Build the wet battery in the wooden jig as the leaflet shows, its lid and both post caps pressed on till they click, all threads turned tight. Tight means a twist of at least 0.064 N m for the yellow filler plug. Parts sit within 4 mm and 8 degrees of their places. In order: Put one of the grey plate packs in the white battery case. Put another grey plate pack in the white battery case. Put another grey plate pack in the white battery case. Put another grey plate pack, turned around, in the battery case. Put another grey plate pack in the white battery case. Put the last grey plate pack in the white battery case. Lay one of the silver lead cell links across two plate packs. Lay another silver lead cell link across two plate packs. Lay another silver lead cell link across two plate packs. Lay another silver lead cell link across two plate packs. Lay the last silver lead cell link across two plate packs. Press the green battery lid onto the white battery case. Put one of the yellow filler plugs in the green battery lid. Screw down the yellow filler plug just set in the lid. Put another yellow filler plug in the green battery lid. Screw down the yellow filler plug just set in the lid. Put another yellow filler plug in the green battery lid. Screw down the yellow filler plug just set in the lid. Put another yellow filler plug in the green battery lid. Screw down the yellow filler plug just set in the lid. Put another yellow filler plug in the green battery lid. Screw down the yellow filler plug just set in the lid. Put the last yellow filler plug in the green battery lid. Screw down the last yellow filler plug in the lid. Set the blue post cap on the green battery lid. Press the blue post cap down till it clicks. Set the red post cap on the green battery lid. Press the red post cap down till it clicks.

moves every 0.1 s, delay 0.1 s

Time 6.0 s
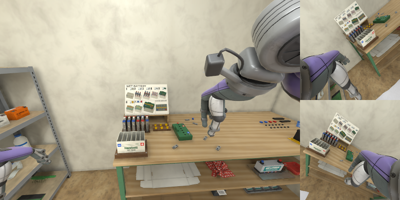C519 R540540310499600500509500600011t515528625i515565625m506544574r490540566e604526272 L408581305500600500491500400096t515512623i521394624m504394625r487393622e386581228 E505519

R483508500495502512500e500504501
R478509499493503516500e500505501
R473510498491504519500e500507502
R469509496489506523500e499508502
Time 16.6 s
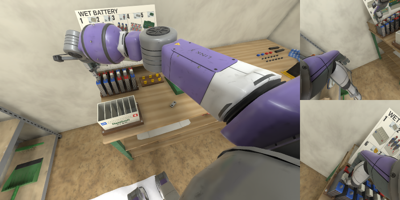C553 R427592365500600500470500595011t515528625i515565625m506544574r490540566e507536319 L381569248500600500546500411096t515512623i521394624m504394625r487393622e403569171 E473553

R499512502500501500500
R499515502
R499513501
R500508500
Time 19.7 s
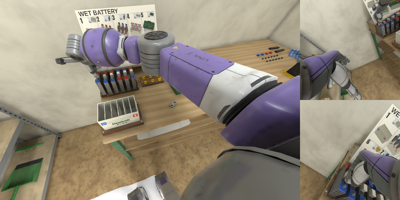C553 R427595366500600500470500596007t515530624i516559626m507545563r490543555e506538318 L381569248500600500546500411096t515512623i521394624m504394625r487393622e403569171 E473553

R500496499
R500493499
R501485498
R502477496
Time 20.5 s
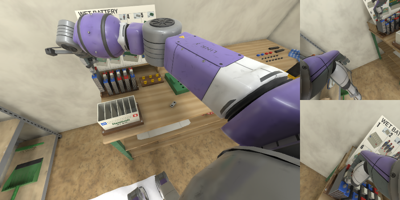C553 R428582362499600500470500596007t515530624i516559626m507545563r490543555e509531321 L380569248500600500546500411096t515512623i521394624m504394625r487393622e403569171 E473553

R513462463e516479507
R516469457e516482505
R517477453e514486504
R517485450e510490503
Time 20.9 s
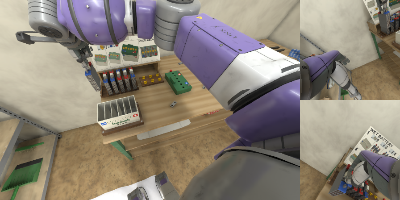C553 R433567347500600501470499596007t515530624i516559626m507545563r490543555e517522324 L381569248500600500546500411096t515512623i521394624m504394625r487393622e403569171 E473553

R518493448e506495502
R517495448e503495500
R516499453e499497499
R515503458e497499499
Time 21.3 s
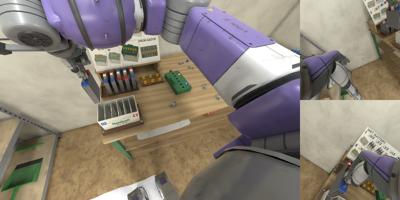C553 R440563325500600501470499596007t515530624i516559626m507545563r490543555e520519325 L381569248500600500546500411096t515512623i521394624m504394625r487393622e403569171 E473553

R511506468e496495498
R507506478e496490497
R503505487e497493498
R501503494e498498499
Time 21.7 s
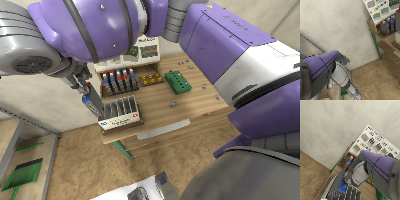C553 R445566311500600501470499596007t515530624i516559626m507545563r490543555e519517324 L381569248500600500546500411096t515512623i521394624m504394625r487393622e403569171 E473553

R501501498
hold
hold
R500497500500499500500
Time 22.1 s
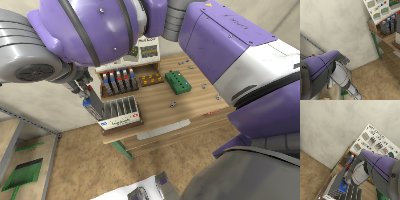C553 R445567310500600500470500596007t515530624i516559626m507545563r490543555e518517324 L381569248500600500546500411096t515512623i521394624m504394625r487393622e403569171 E473553

Rt504522492
R500498500500500500500
hold
hold
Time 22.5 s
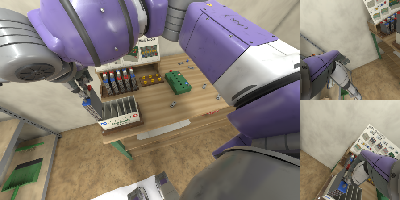C553 R445567310500600500470500595007t516530624i516559626m507545563r490543555e518517324 L381569248500600500546500411096t515512623i521394624m504394625r487393622e403569171 E473553

hold
R500499500
R500501501
R501502501500499500500
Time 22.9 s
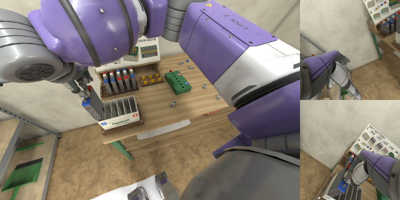C553 R445567310500600500470500595007t516530624i516559626m507545563r490543555e518517324 L381569248500600500546500411096t515512623i521394624m504394625r487393622e403569171 E473553

R501503502
R501503502
R501503501
R500503500
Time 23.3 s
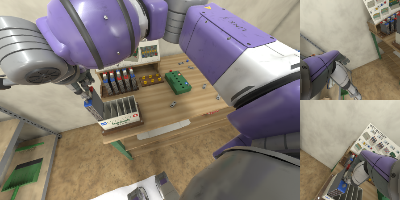C553 R446570311501600500469500595007t516530624i516560626m507545563r490543555e519518324 L381569248500600500546500411096t515512623i521394624m504394625r487393622e403569171 E473553

R500504499
R500504499
R500502500
R500500500
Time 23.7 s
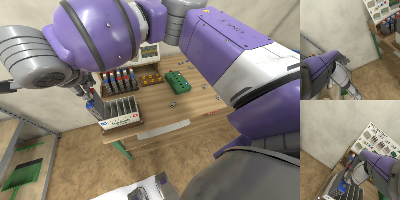C553 R446572310501600500469500595007t516530624i516560626m507545563r490543555e519520324 L381569248500600500546500411096t515512623i521394624m504394625r487393622e403569171 E473553

hold
hold
hold
R500505500
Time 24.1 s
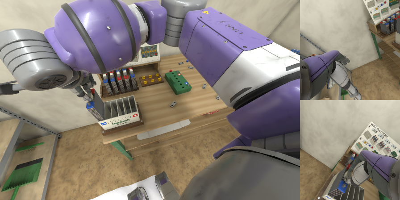C553 R446573311501600500469500595007t516530624i516560626m507545563r490543555e519520324 L381569248500600500546500411096t515512623i521394624m504394625r487393622e403569171 E473553

R501515500
R501528499e499514501
R501536499e498518500
R501540498e498521500
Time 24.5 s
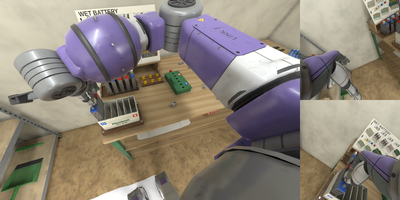C553 R446582310501600500469500595007t516530624i516560626m507545563r490543555e519524325 L381569248500600500546500411096t515512623i521394624m504394625r487393622e403569171 E473553

R501537499t502522492e498521499
R501529499e499516499
R501516499e500509499
R500506499e500504500
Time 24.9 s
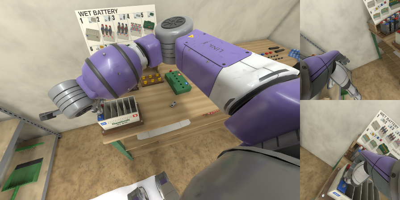C553 R446597310501600500469500595007t516530624i516559626m507545563r490543555e518533324 L381569248500600500546500411096t515512623i521394624m504394625r487393622e403569171 E473553

R501502500e500501500
Re500501500
hold
R500498500
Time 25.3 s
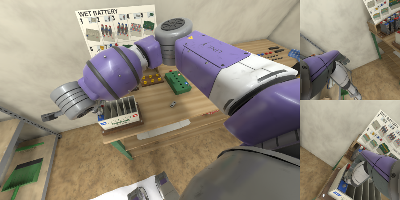C553 R446597310500600500469500595007t516531624i516559626m507545563r490543555e517534324 L380569248500600500546500411096t515512623i521394624m504394625r487393622e403569171 E473553

hold
hold
hold
R500498500
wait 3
Rt501521493i503479492
R500500500t500510498i501490497
Rt500499500i501500500
Ri500501500
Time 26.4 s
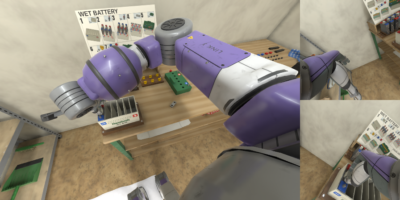C553 R446597310500600500469500595008t515530624i515560626m507545563r490543555e517534324 L381569248500600500546500411096t515512623i521394624m504394625r487393622e403569171 E473553

Rt500499500i500502500
Rt501499500i500502500
Rt501498500i500502500
Rt501497500
hold
Rt501497500
Ri500502500
R500499499t500496500
R500497499t500496500i499502499
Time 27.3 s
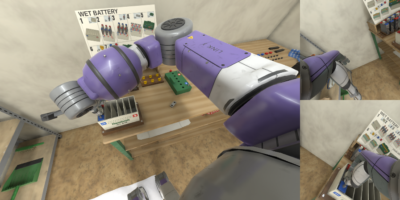C553 R446597310500600500469500595011t516528624i516563626m507545563r490543555e517534324 L381569248500600500546500411096t515512623i521394624m504394625r487393622e403569171 E473553

R500491500t500496500i499501500
R500483500
R500479504t500502500i500501500m500498503r500499504
R500480508t499504501m500498505r500499505
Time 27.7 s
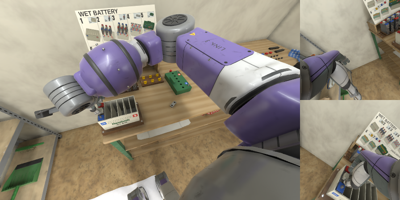C553 R446592310500600500469500595016t516524624i515565626m507545563r490543555e518532325 L381569248500600500546500411096t515512623i521394624m504394625r487393622e403569171 E473553

R500484518m500499507r500499505
R500490528r500499506e513491504
R499494539r500499505e516493505
R499497548m500500502r500499504e516496505
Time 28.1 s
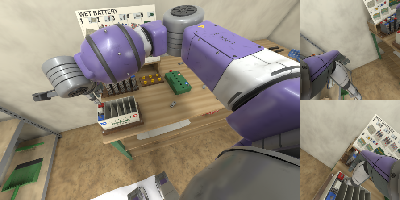C553 R446586319501600500469500595012t515528625i515566625m507543570r490541563e522528326 L380569248500600500546500411096t515512623i521394624m504394625r487393622e403569171 E473553

R499499553m499500502r500499502e515499504
R499499555500501501500e512500503
R499499554m500500502r500500501e508501502
R499501555m500500502e504503501
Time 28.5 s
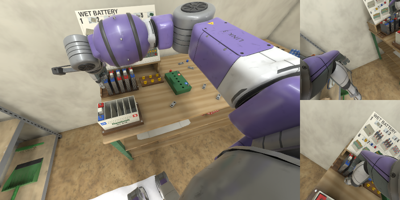C553 R446585342500600500470501595012t515528625i515566625m506543572r490540566e528526327 L380569248500600500546500411096t515512623i521394624m504394625r487393622e403569171 E473553

R498501553e499503500
R498504549m500501502
R499509541501501500500
R499512530
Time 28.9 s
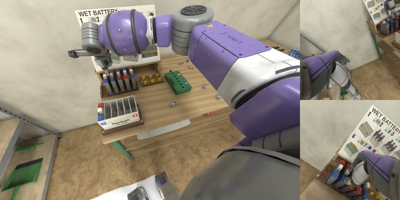C553 R446586364500600499470501595012t515528625i515566625m506543574r490540566e528528327 L381569248500600500546500411096t515512623i521394624m504394625r487393622e403569171 E473553

R499514518
R499512508
R499508502
R500504500
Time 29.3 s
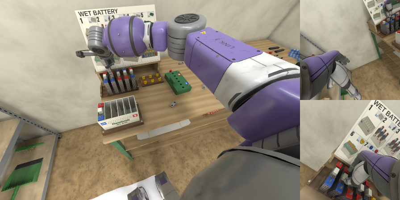C553 R445591371500600500471500596012t515528625i515566625m506544575r490540566e525532327 L381569248500600500546500411096t515512623i521394624m504394625r487393622e403569171 E473553

hold
hold
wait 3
R500506500
R500512500
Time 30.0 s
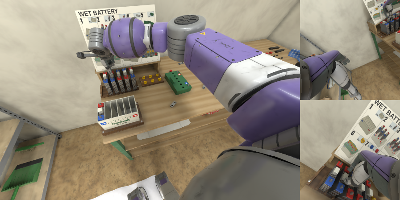C553 R445592371500600500471500596012t515528625i515566625m506544575r490540566e525532327 L381569248500600500546500411096t515512623i521394624m504394625r487393622e403569171 E473553

R499515500
R499513501
R500509500
hold
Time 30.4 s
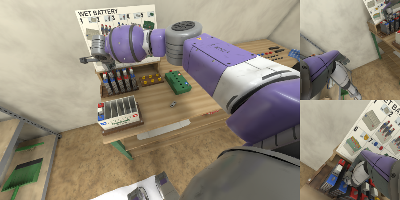C553 R445598371500600500471500596010t515529625i515565625m506544575r490540566e524535326 L381569248500600500546500411096t515512623i521394624m504394625r487393622e403569171 E473553

Rt500499500
hold
Rt500497500
hold
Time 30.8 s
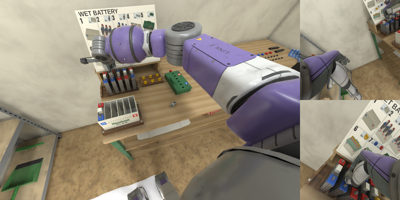C553 R445598371500600500471500596009t515531624i515565625m506544575r490540566e524536326 L381569248500600500546500411096t515512623i521394624m504394625r487393622e403569171 E473553

Rt501495501
hold
Rt501493501i500499500
Rt500497501i500498500
Rt500501501i500496500
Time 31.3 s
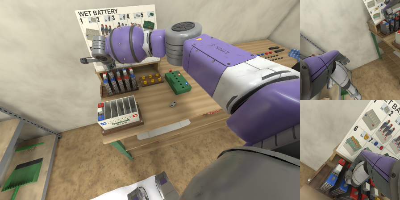C553 R445598371500600500471500596008t515532623i515566625m506544575r490540566e524536326 L381569248500600500546500411096t515512623i521394624m504394625r487393622e403569171 E473553

Ri500495500
Rt500502501i500500499
Rt501502499i501494498m500500499
Rt501510496i502485495m500500497r500500497
Rt502517493i504477492
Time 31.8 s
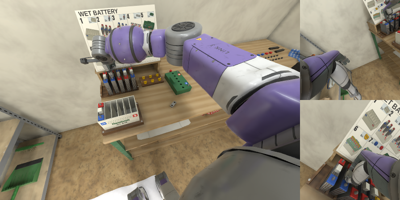C553 R445598371500600500471500596006t515534624i515566625m506544575r490540566e524536326 L381569248500600500546500411096t515512623i521394624m504394625r487393622e403569171 E473553

Rt502518493i504477492m500500497r500500497
Rm500500497r500500497
Rm500500497
Rm500500497r500500497
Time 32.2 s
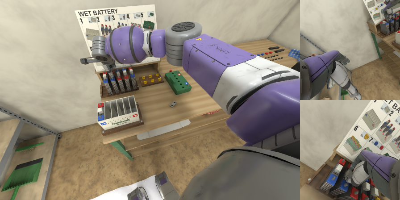C553 R445598371500600500471500596005t515534623i516564625m507544570r490540562e524536326 L381569248500600500546500411096t515512623i521394624m504394625r487393622e403569171 E473553

Rm500500497r500500497
hold
R500498500m500500497r500501497
R500496500
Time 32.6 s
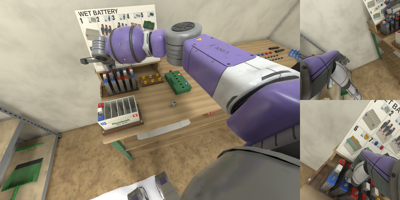C553 R445598371500600500471500596005t515534623i516564625m507544567r490540559e524536326 L381569248500600500546500411096t515512623i521394624m504394625r487393622e403569171 E473553

R500493500m500500497
R500490500r500501499e501492501
Re500492501
R500495500t502519493i503480493m500501499r500501499
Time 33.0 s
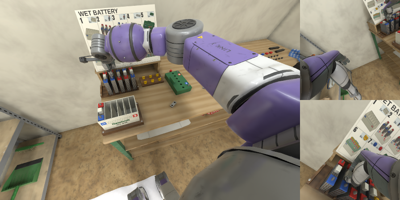C553 R445596371500600500471500596005t515534623i516563625m507544564r490542556e525534326 L381569248500600500546500411096t515512623i521394624m504394625r487393622e403569171 E473553

R500495500
hold
R500496500
hold
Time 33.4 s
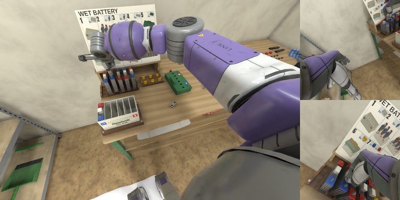C553 R445595371500600500471500596005t515534624i516563625m507545563r490543556e525533326 L381569248500600500546500411096t515512623i521394624m504394625r487393622e403569171 E473553

hold
R500496500
R500493500
R500485499
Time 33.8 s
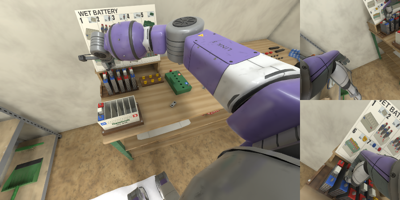C553 R445595371500600500471500596005t515534624i516563625m507545563r490543556e525533326 L381569248500600500546500411096t515512623i521394624m504394625r487393622e403569171 E473553

R501477499
R501467498
R501460496
R501458495e504478500
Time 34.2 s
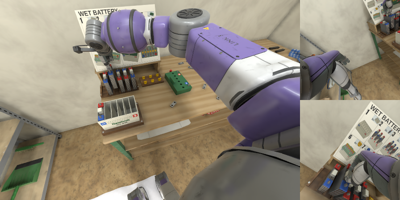C553 R445584370500600501471500596005t515534624i516563625m507545563r490543556e526529327 L381569248500600500546500411096t515512623i521394624m504394625r487393622e403569171 E473553

R501460493e505478499
R503465489e505481500
R504472485e507485500
R506478477e510488501
